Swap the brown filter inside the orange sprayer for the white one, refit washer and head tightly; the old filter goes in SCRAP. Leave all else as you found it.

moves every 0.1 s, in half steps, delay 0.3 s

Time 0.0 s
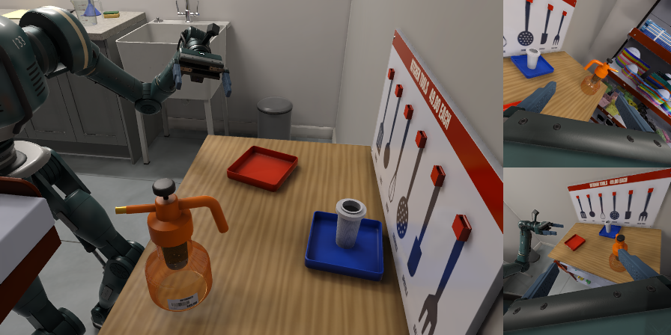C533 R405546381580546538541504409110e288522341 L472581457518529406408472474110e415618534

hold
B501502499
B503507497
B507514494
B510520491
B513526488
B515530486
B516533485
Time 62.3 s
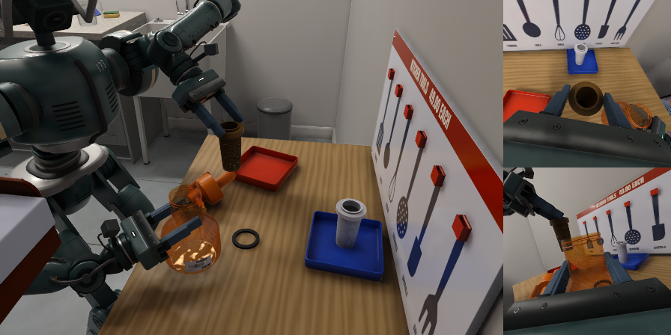C533 R470620393582478553555501416061e354614347 L492591429565565462449500414061e481543517

L551544592500486500500e495542585
L551544592500486500500e491544586
L551544587500488500500e486546579
L542546574500490500500e485542565
L532546557500492500500e487536545
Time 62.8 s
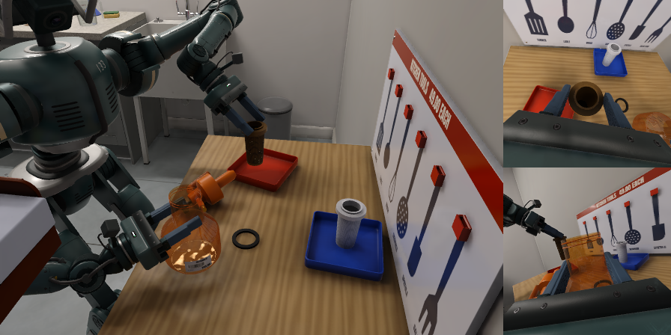C533 R470620393582478553555501416061e354614347 L505603452569566470460501409061e482553539

L516538530
L507526512502498499500
L501512502
hold
L500500500
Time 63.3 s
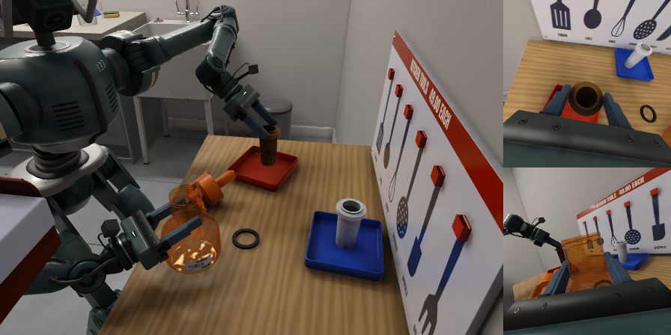C533 R470620393582478553555501416061e354614347 L513614467571566474466500406061e479563554

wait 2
L500506500
L500516500
L500528500
L500536500
L500534500
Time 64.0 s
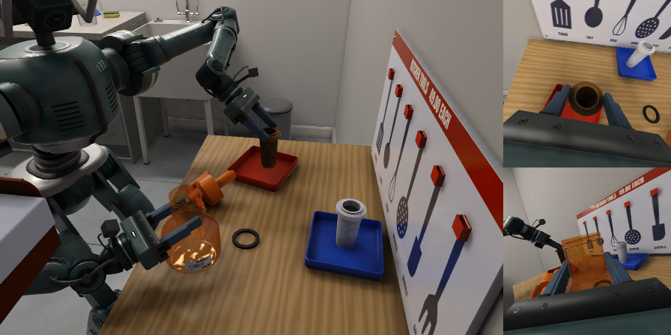C533 R470620393582478553555501416061e354614347 L514616467571566475466501406061e479564554

L500526500
L500516500
L500508500
hold
hold
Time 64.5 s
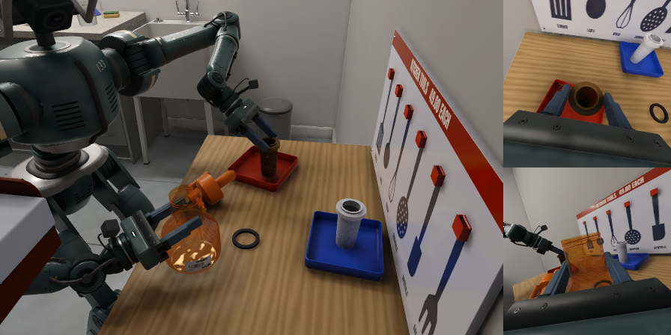C533 R470620393582478553555501416061e354614347 L514623467571565475466501406061e481567553

L500502500
L500504500
hold
hold
hold
L500502500
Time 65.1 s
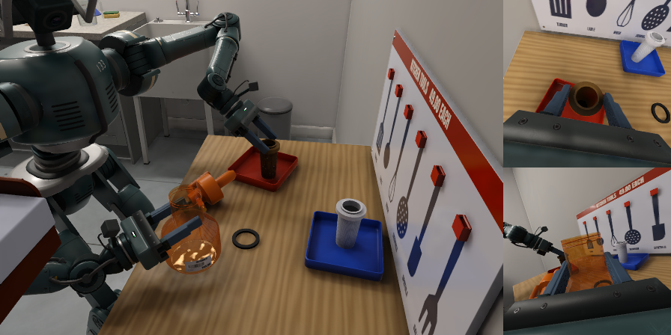C533 R470620393582478553555501416061e354614347 L514624467571566475466501406061e481568553

L500506500
L500510500e502498496
L500498500
hold
hold
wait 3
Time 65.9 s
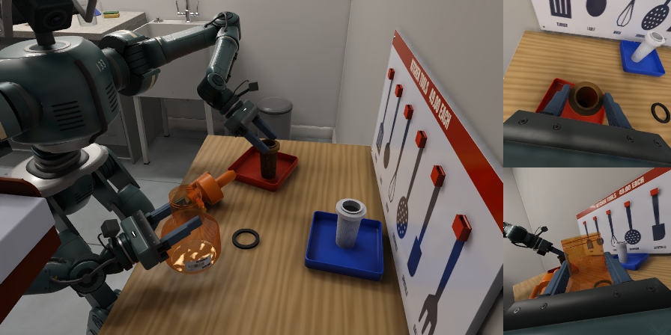C533 R470620393582478553555501416061e354614347 L514624467571566475466501406061e481567553

L500502500498500501518
hold
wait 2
L500494500
L497482500
L498468494
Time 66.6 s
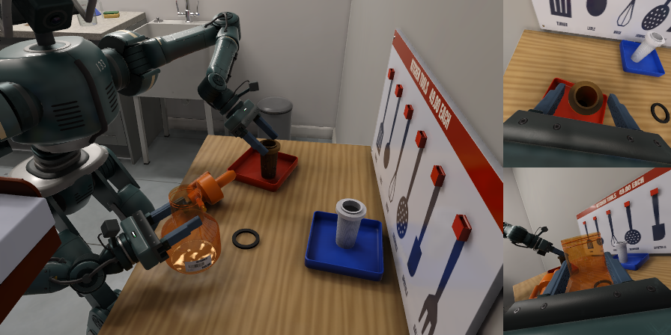C533 R470620393582478553555501416061e354614347 L514624467571566475466500406079e481567553

L504458479500502500500
L516456459500506500500
L531466435500510500500
L543476418500514500500
L549486411500516500500
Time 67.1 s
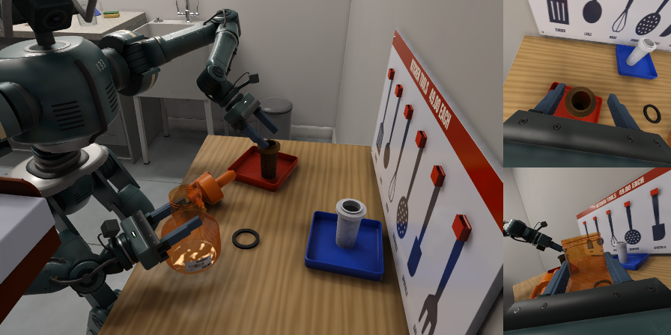C533 R470620393582478553555501416061e354614347 L514617464571566474465500406079e481565552

L551488409500516500503e517484428
L551492409500514500500
L553492408500514500500
L553498408500516500500
L553500408499516498500
